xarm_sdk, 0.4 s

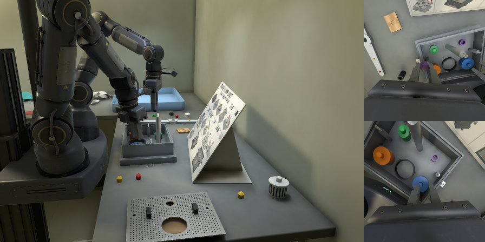R 301 -49 100, 17 16 -97, 67 -74 0, 23. L 381 141 163, 0 1 -100, -31 -95 0, 21. Base. Camera 309 -995 451, 16 94 -30, 99 -17 1
right.set_servo_cartesian([301.5, -49.2, 99.9, 179.9, -13.5, 42.0])
right.set_gripper_position(181)
left.set_servo_cartesian([381.2, 140.8, 162.5, -179.7, 0.3, -18.2])
left.set_gripper_position(163)
base.move(0.0, 0.0, 0.0)

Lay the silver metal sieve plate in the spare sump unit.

right.set_servo_cartesian([343.0, -158.5, 105.2, 179.8, -9.5, 55.9])
right.set_gripper_position(229)
left.set_servo_cartesian([389.1, 26.4, 204.6, -179.9, 0.2, -33.2])
left.set_gripper_position(0)
base.move(-0.2, -0.1, 0.0)
